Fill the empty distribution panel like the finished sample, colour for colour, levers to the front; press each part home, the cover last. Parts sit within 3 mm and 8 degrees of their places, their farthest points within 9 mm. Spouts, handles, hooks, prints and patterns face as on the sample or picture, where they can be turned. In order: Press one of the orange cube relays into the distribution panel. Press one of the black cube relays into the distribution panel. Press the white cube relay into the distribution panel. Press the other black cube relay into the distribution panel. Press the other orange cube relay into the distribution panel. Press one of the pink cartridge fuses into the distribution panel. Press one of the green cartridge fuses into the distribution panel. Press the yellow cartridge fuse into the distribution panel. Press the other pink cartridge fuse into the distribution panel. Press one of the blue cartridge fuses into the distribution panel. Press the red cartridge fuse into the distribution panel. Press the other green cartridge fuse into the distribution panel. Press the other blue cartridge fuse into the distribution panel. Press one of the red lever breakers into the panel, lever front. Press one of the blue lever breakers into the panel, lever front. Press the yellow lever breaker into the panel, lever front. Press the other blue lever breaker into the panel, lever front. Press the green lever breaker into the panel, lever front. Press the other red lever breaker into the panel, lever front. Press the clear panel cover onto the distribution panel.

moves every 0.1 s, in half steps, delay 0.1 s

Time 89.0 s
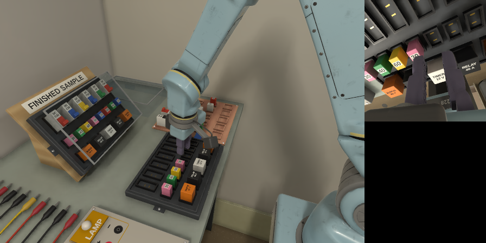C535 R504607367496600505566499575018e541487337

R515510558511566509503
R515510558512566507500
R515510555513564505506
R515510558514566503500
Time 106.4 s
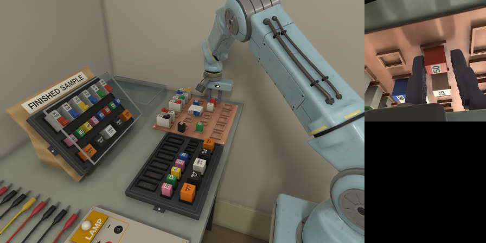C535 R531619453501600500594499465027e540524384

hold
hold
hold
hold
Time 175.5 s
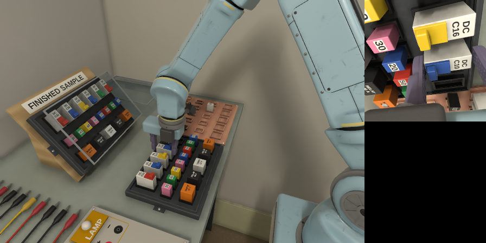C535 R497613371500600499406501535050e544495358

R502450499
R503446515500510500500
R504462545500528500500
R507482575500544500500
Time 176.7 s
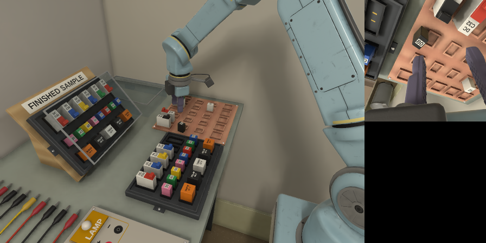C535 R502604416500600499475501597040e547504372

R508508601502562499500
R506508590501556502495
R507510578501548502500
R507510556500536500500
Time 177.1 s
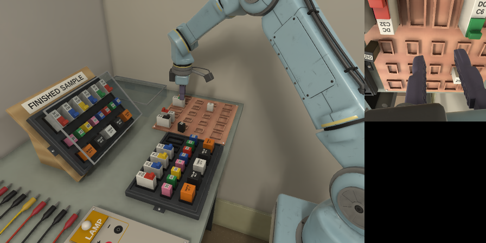C535 R503606437500600499520501598029e544515380

R503512537502522499500
R502510521502512499500
R500504507
hold
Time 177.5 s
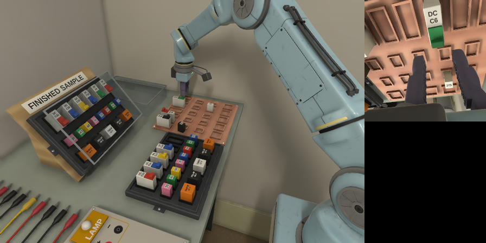C535 R504608444500600500535500594029e543519383

hold
R487512506
R476526511500498500500
R476536511
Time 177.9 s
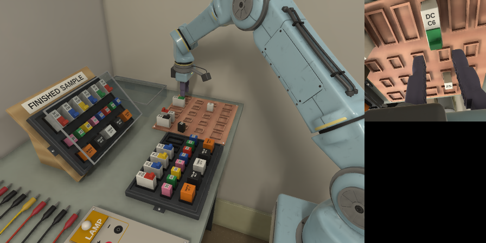C535 R502610445500600500535500594029e541522384

R482536510500500500495
R490532510
R493526507
R499514503
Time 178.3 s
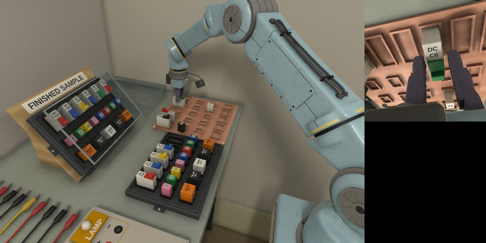C535 R499617447501600499534500594024e539528387

hold
R500500500
R500500500501500502485
hold
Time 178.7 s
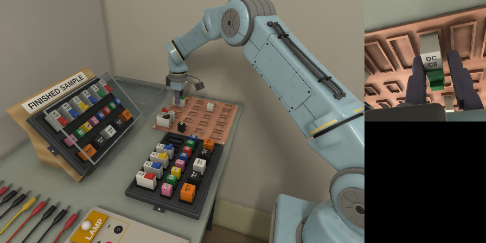C535 R499618447500600500534500594024e539528387

hold
hold
hold
hold
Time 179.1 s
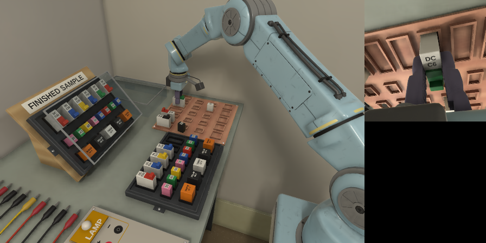C535 R499618447500600500534500594016e539528387

R500496500
R500484500
R499470498
R499452488
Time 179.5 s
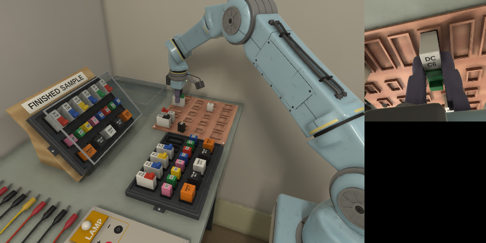C535 R499615447500600500534500594016e539527386

R498440472
R497446442
R494466417
R493482401
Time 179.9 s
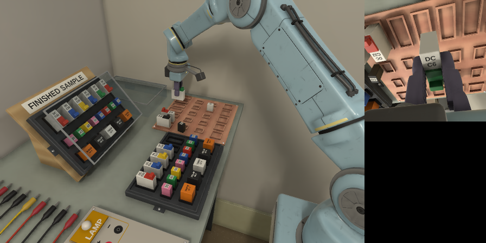C535 R498605436500600500534500594016e541514377

R493492396
R493498394499500498500
R492500392
R492500389
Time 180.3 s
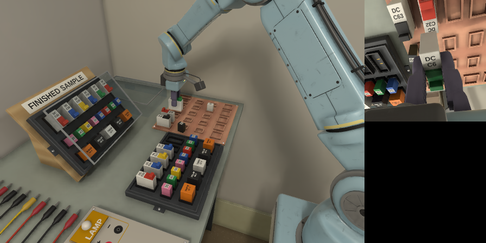C535 R497603412500600500534500594016e540502364

R492498392
R493500394
R493506404
R493518415
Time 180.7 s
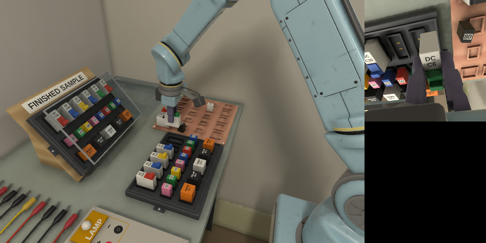C535 R495604389500600500534500594016e539494352

R495526436
R497530463
R499528484
R499516496
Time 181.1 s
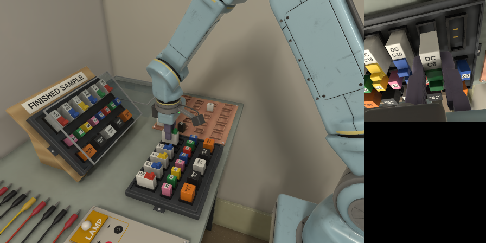C535 R494610380501600500534500594016e536495350

hold
R500500500
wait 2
R499506503500502500500
R499510503
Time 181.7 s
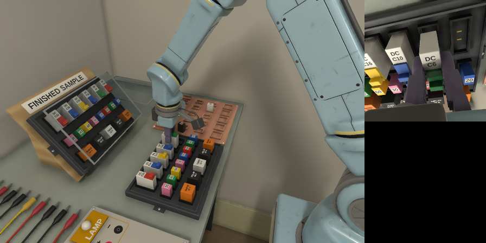C535 R494611380500600500534500594016e535495350

R500512500
R500512500
R500516500
R500518500
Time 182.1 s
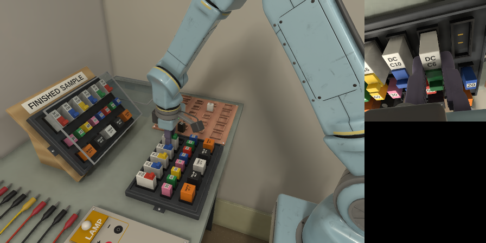C535 R494613380500600500535500594016e534497351

R500526500
R498526501
R499530503
R498534501
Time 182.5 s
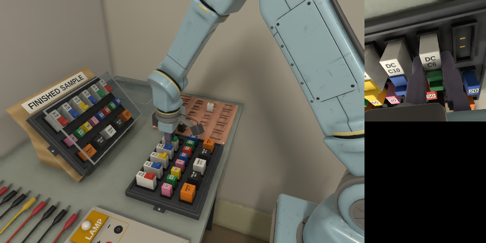C535 R494615380500600500535500594016e533498352

R498530501
R500524500
R500512500
R500500500
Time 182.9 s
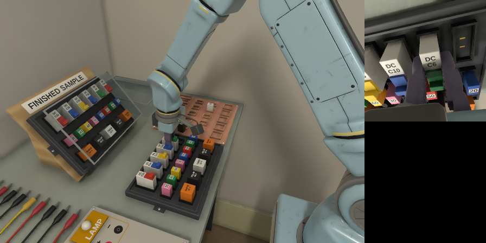C535 R494615380500600500535500594016e533497351

R500496500
hold
hold
R500496500498500501510
R500496500498500501505
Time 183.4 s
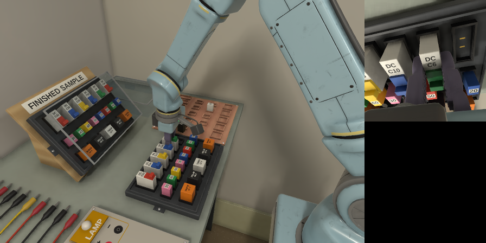C535 R494615380500600500535500594017e534497351

hold
hold
R500496500
R499490498
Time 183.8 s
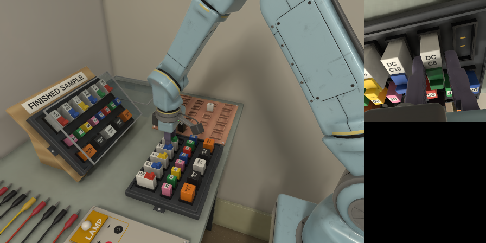C535 R494614380500600499535501594021e534497352

R499472498
R499450498
R497444509500512500500
R492460532500534500500
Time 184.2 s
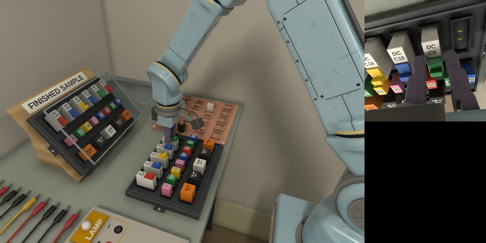C535 R494607380500600500536500593021e538493348

R487482552499554498500
R483496564499566498500
R481504568500570500503
R482506570500572500500
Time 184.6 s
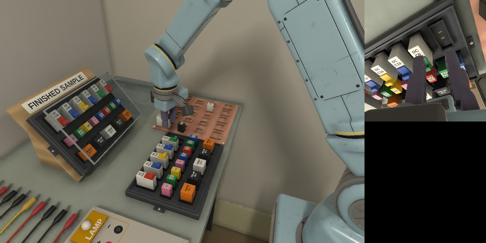C535 R491603391500600499571500571022e534497351

R482506573500574500509
R481506571500574500500
R481508568500572500514
R482508570500572500500
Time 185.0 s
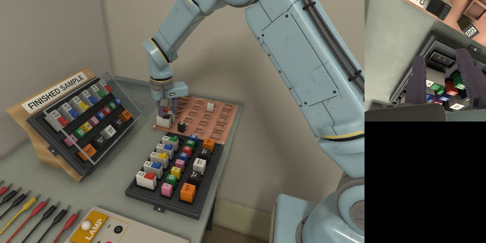C535 R487604407500600499598500522035e526505356

R483508564500566500513
R487508555500556500500
R490510543502544499504
R493512529502530499500
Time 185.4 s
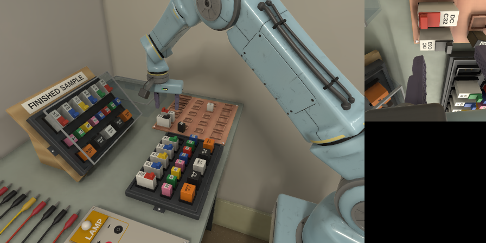C535 R484606420501600499597499475054e520514361

R496510515501516502500
R497506507501506502500
R501502502500502500500
hold
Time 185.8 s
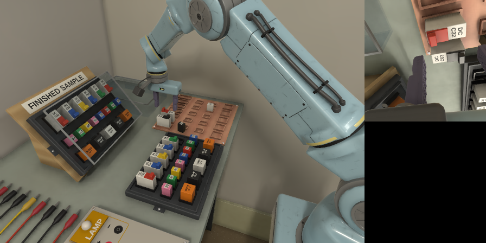C535 R483608423500600500594500465055e519517362

R500500500
R502508503
R505522511
R510532515500502500500
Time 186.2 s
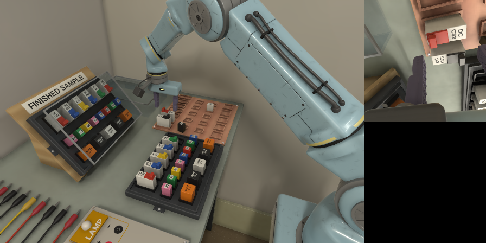C535 R484610424501600500594499465055e519518363

R509536513
R506534505500500500496
R504528502
R506520501
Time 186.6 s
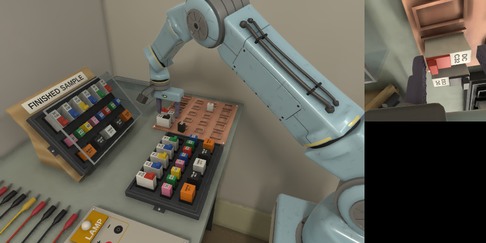C535 R485617426501600500593499464051e518522366

hold
hold
hold
R500500500500500500485
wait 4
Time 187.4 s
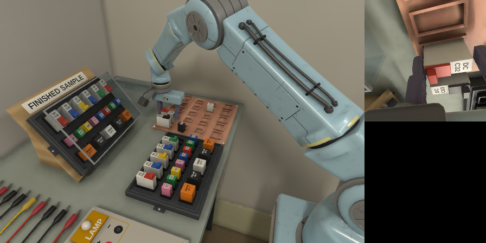C535 R486618426501600500593499464051e518522366

hold
hold
hold
hold
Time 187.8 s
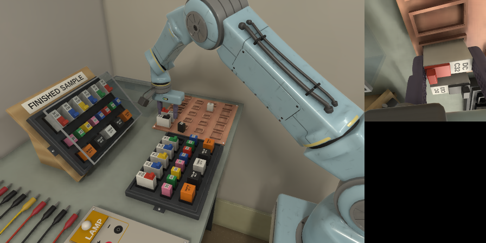C535 R486618426501600500593499464045e518522366

hold
hold
hold
R500484500
R500468500
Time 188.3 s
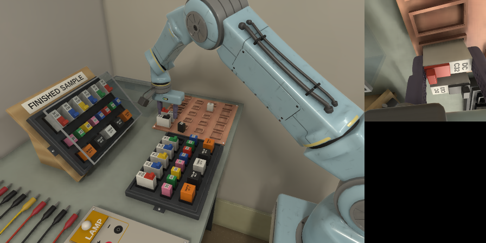C535 R486617426501600500593499464044e519521366

R500446500500498500500
R501434497500494500500
R505434487500474500500
R510448479500450500500
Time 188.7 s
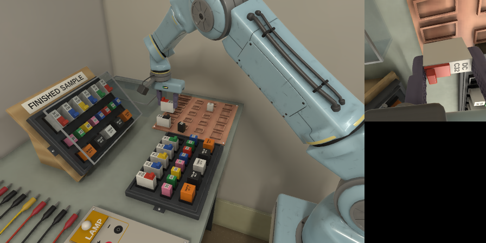C535 R486604425500600500596499473044e522514363

R515472475500436500500
R516490474500432500500
R514500471500430500500
R514502471500428500500
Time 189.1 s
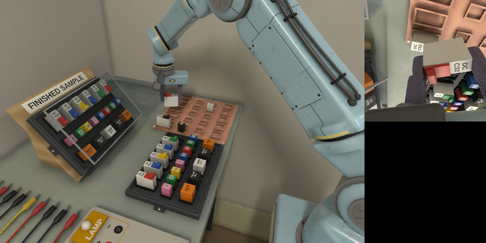C535 R489601419500600500597500523044e529507361

R514502471500430500500
R514502471500430500500
R514502471500428500500
R515502473500428500500
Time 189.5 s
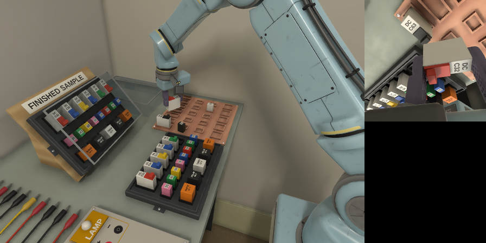C535 R492601413500600500571500570044e535503361

R515502473500430500500
R514502471500430500500
R516502470500428500500
R516502470500428500500
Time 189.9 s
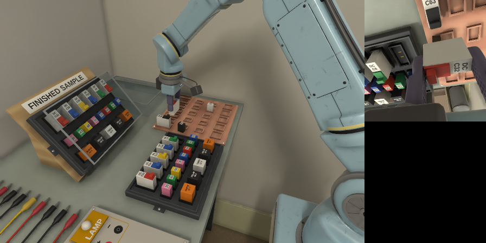C535 R495602406500600500525500597044e540499361

R517502472500428500500e531486506
R515502473500428500500e529488507
R515502473500428500500e526490502
R514502471499428498500e523490501
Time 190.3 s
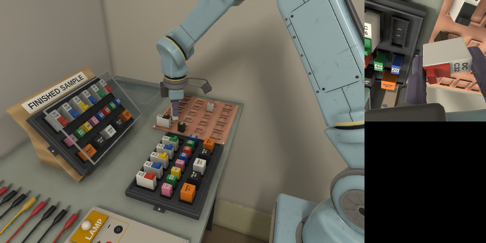C535 R499602400500600499470501596044e546496362

R514502471501430497500e523490501
R514502471500428500500
R514504471500430500500
R514508474500434500500
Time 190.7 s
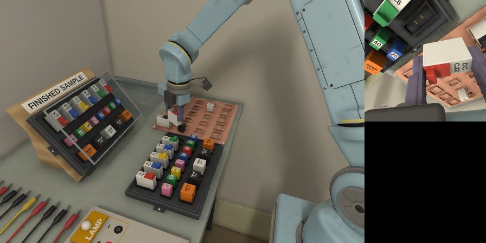C535 R502603394501600500426501567044e551495362

R513520477500440500500
R512530482500452500500
R505532489500472500500
R501528494500488500500
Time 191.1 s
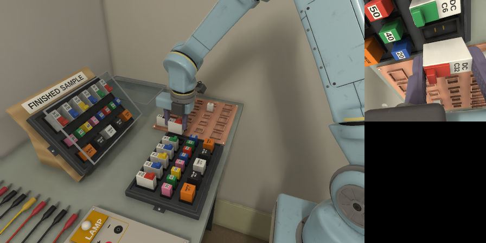C535 R504608390501600500407501537044e552496364

R501516497
R500506500
hold
hold
R499506498498498501500
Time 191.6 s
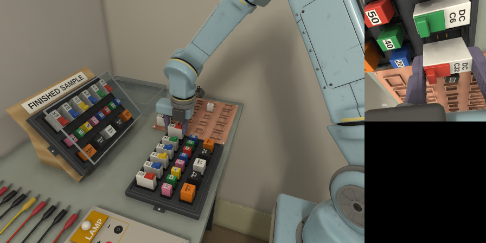C535 R504610389501600500407501536044e551497365

R495510496
R496512498
R497512499
R500516500
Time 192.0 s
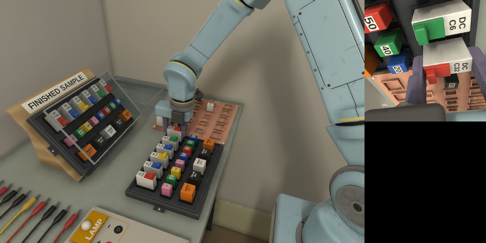C535 R503613389500600499406500535044e550498367

R500518500
R500524500
R498526501
R499530503
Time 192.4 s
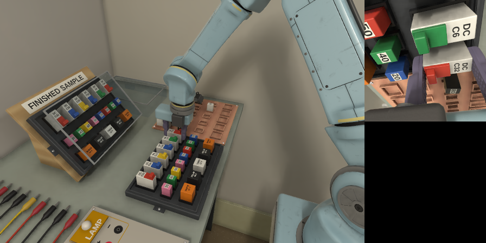C535 R503615389500600500406500535044e549499368

R501532502
R501528502
R501522502
R501510502
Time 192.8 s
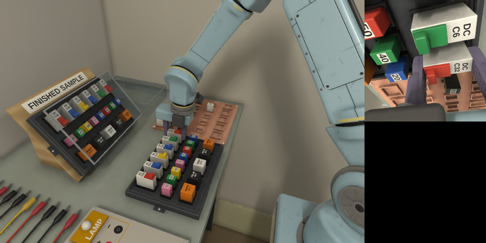C535 R503615389499600500406499535044e550499368

R501498502
R501496502
hold
R501494502
hold
R501496502499500498510
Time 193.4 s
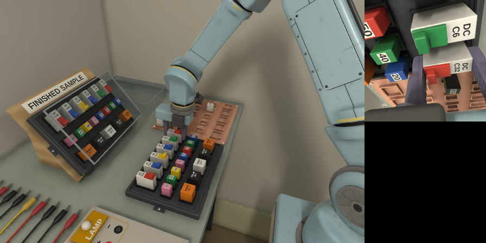C535 R503615389499600500406499535044e550499367

R501496502499500498505
hold
R500498500
hold
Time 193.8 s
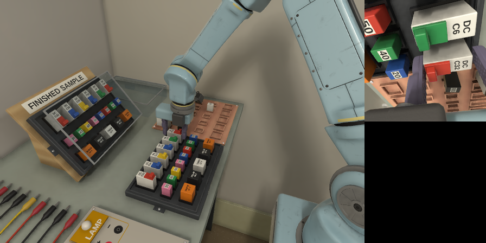C535 R504614389500600499406500535050e550499367

R502492499
R503482498
R503460498
R498442504499502498500
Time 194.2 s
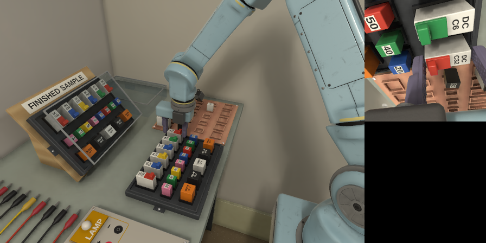C535 R504610389500600499406500534050e552496365

R481448525495518503500
R463466552490538510500
R447484572486552512500
R441492581486558515500
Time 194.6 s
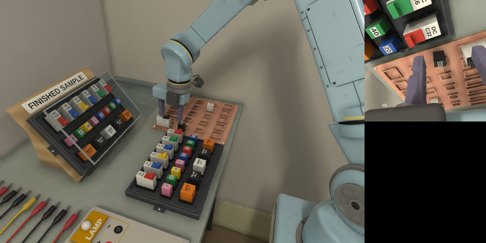C535 R497602398494600494417499556050e554498368

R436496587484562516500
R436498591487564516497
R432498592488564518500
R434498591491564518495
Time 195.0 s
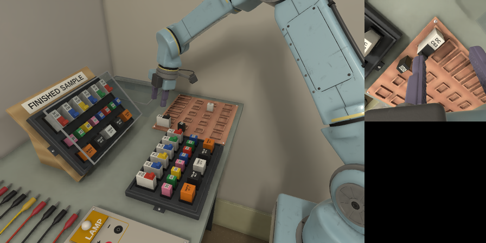C535 R483601418478597490452499588047e549510379

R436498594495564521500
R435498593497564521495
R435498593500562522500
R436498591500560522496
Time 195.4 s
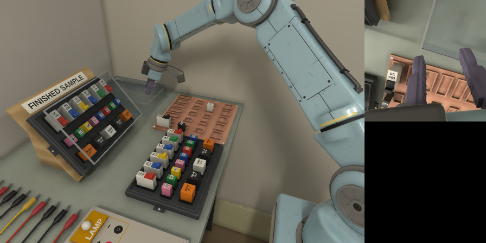C535 R469600438462592501498498600037e542521384

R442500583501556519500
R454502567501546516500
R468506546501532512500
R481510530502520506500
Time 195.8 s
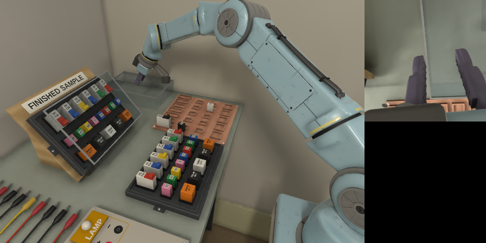C535 R459601453454587515532501595032e535532387

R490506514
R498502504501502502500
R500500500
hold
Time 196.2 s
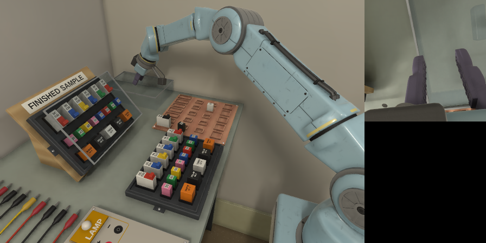C535 R458602455453587518536501593032e533534387

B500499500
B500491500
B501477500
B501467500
